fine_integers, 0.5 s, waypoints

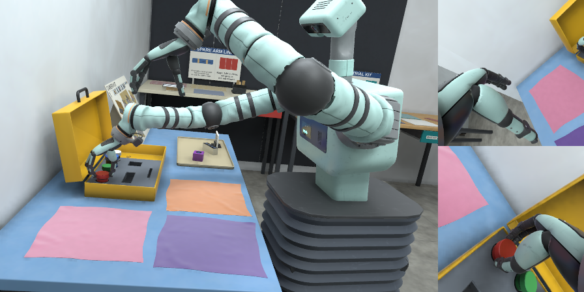R 694 -123 67, -1 -4 -100, 99 11 -1, 34, tips 13 15 105, 17 61 105, 3 63 105. L 548 154 372, 0 0 -100, -100 0 0, 81, tips 13 10 103, 18 -89 104, 3 -90 105. Base. Camera 566 955 488, -19 -94 -28, -98 17 11
69374,-12283,6678,20822,23228,-505,3394,1273,1542,10462,1708,6097,10493,340,6296,10531,54807,15445,37151,22213,-22191,-23,8060,1271,1030,10332,1784,-8902,10427,343,-8951,10525,0,0,0

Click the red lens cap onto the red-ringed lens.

69331,-12255,5963,20819,23220,-513,1825,1465,3453,9960,1706,5097,10288,436,5500,10228,54814,15401,37152,22218,-22195,-32,8060,1270,1030,10332,1784,-8902,10427,343,-8951,10525,6,9,1
